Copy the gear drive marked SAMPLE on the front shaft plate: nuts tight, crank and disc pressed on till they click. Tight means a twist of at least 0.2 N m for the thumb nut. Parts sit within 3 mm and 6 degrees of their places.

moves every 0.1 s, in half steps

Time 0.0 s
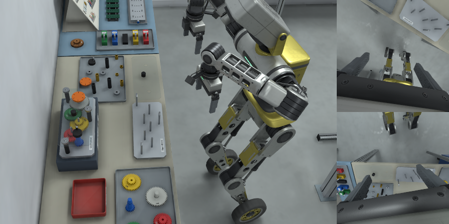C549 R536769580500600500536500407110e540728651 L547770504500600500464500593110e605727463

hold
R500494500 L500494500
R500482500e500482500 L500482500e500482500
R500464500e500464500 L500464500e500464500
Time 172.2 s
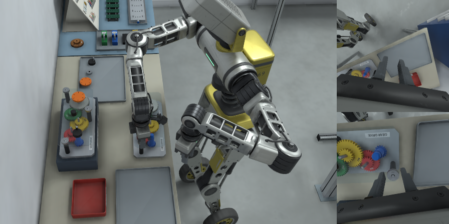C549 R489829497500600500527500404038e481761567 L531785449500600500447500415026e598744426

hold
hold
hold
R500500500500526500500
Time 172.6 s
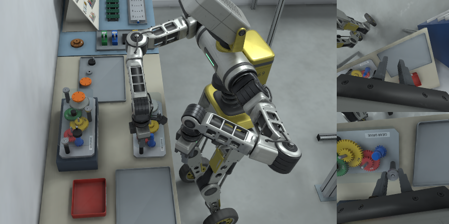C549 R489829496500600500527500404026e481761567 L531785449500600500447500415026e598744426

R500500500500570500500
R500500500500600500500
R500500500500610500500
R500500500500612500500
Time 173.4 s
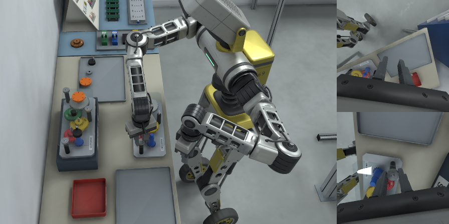C549 R489829496500600500407500463026e481761567 L531785449500600500447500415026e598744426

R500500500500612500500
R500500500502614501500
R500500500500614500500
R500500500500612500500
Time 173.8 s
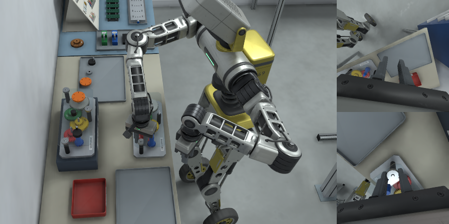C549 R489829496500600500410500544026e481760567 L531785449500600500447500415026e598743426

R500500500500612500500
R500500500500612500500
R500500500500612500500
R500500500500612500500
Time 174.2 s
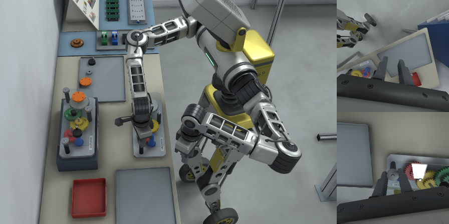C549 R489829496500600500461500592026e481760567 L531785449500600500447500415026e598743426

R500500500500612500500
R500500500500612500500
R500500500500612500500
R500500500500614500500
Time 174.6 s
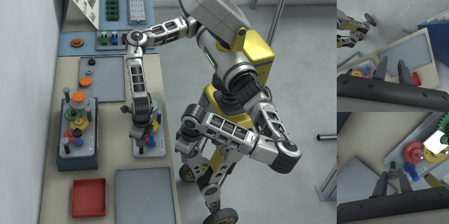C549 R489829496500600500542500591026e481759567 L531785449500600500447500415026e598743426

R500500500500614500500
R500500500500588500500
R500500500500544500500
hold
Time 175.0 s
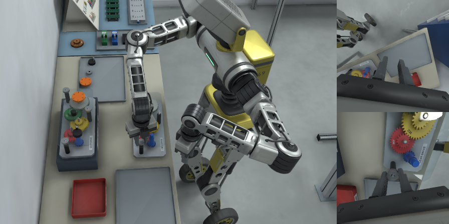C549 R489829496500600500591500542026e481759567 L531785449500600500447500415026e598743426

hold
R500500500500500500512
hold
hold
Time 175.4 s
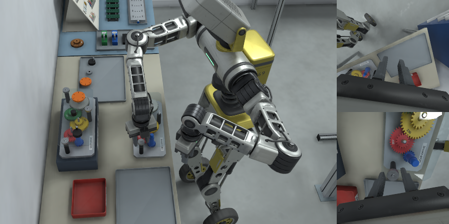C549 R489829496500600500591500541038e481759567 L531785449500600500447500415026e598743426

hold
R500500500500492500500
R500500500500454500500
R500500500500412500500
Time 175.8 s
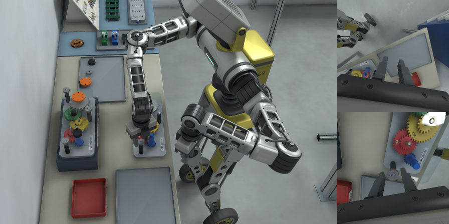C549 R489829496500600500580500561038e481759567 L531785449500600500447500415026e598743426

R500500500500392500500
R502500501500388500500
R502500501500388500500
R500500500500388500500
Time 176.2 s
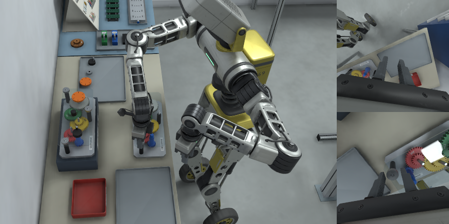C549 R489829497500600500520500598038e481760567 L531785449500600500447500415026e598743426

R498500499500388500500
R500500500500388500500
R500502500500388500500
R500502500500388500500
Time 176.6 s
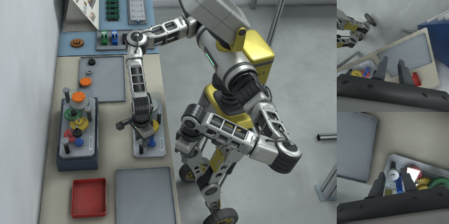C549 R489829496500600500434500575038e481760567 L531785449500600500447500415026e598743426

R500500500500388500500
R500498500500388500500
R500500500500388500500
R500500500500388500500
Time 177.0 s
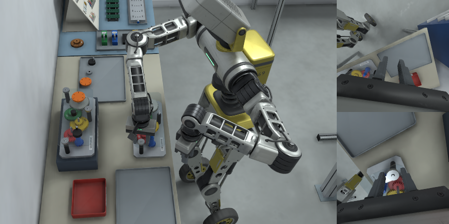C549 R489829496500600500400500502038e481761567 L531785449500600500447500415026e598743426

R500500500500388500500
R500500500500388500500
R500500500500388500500
R500500500500388500500
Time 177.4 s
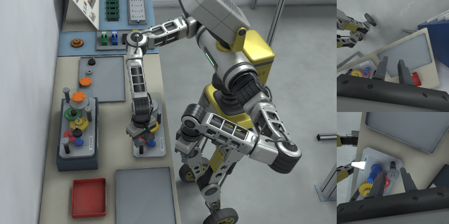C549 R489829496500600500431500428038e481761567 L531785449500600500447500415026e598743426

R500500500500388500500
R500500500500388500500
R500500500500388500500
R500500500500394500500
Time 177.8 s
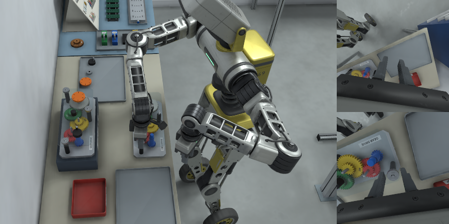C549 R489829496500600500506500400038e481761567 L531785449500600500447500415026e598743426

R500500500500432500500
hold
hold
hold
R500500500501500498462
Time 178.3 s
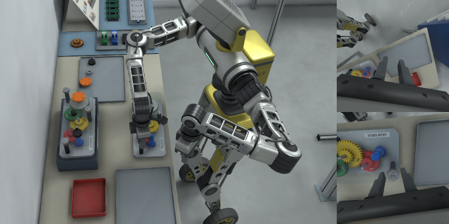C549 R489829496500600500526500403038e481761567 L531785449500600500447500415026e598743426

hold
R500500500500500500500
hold
R500500500500526500500
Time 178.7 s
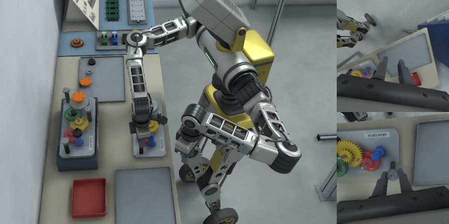C549 R489829496500600500526500403026e481761567 L531785449500600500447500415026e598743426

R500500500500568500500
R500500500500600500500
R500500500500610500500
R500500500500612500500
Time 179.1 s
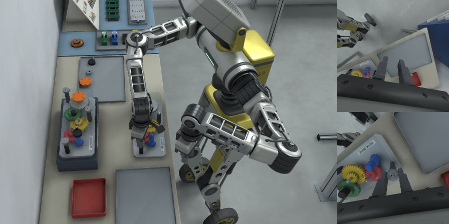C549 R489829496500600500464500407026e481761567 L531785449500600500447500415026e598743426

R500500500500612500500
R500500500500612500500
R500500500500612500500e500492500
R500500500500612500500
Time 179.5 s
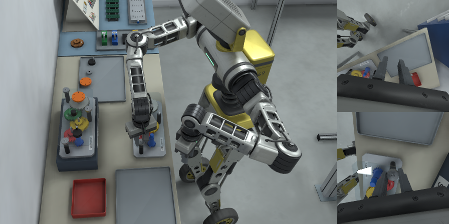C549 R489829496500600500411500454026e481761567 L531785449500600500447500415026e598743426

R500500500500612500500
R502500501500612500500
R502500501500612500500
R502500501500612500500
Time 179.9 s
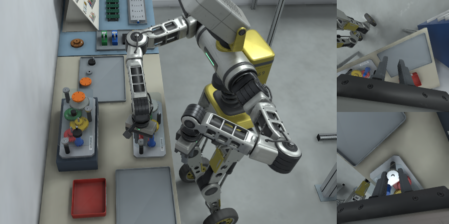C549 R489829496500600500410500543026e481760567 L531785449500600500447500415026e598743426

R502500501500612500500
R502500501500612500500
R502500501500612500500
R502500501500612500500
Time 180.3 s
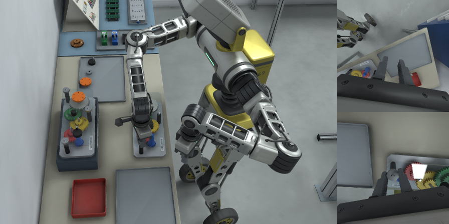C549 R489829496500600500471500596026e481760567 L531785449500600500447500415026e598743426

R502500501500612500500
R502500501500612500500
R502500501500612500500
R502500501500612500500e500492500
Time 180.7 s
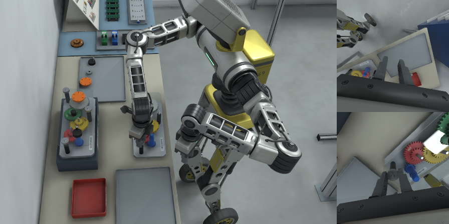C549 R489829496500600500551500586026e481760567 L531785449500600500447500415026e598743426

R502500501500612500500
R500500500500588500500
R500500500500544500500
hold
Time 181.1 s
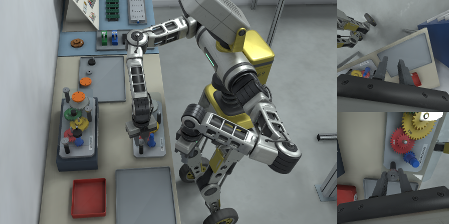C549 R489829497500600500591500542026e481759566 L531785449500600500447500415026e598744426

hold
R500500500500500500512
hold
hold
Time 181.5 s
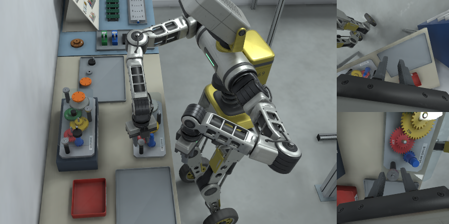C549 R489829497500600500591500542038e481759566 L531785449500600500447500415026e598744426

hold
R500500500500492500500
R500500500500454500500
R500500500500412500500
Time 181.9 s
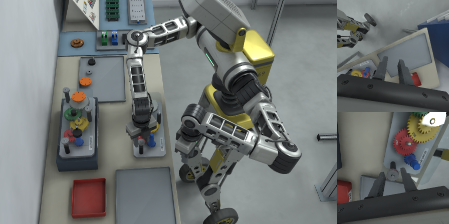C549 R489829497500600500579500561038e481759566 L531785449500600500447500415026e598744426

R500500500500392500500
R500500500500390500500
R500500500500390500500
R500500500500388500500
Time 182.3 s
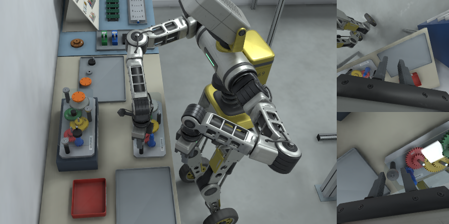C549 R489829497500600500510500600038e481760567 L531785449500600500447500415026e598744426

R500500500500388500500
R500500500500390500500
R500500500500390500500
R500500500500388500500
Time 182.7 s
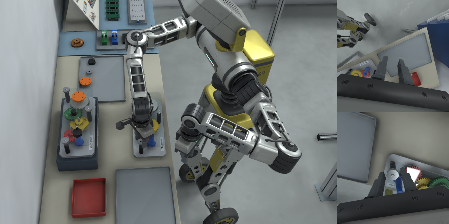C549 R489829497500600500442500582038e481760567 L531785449500600500447500415026e598744426

R500500500500388500500
R500500500500390500500
R500500500500390500500
R500500500500388500500
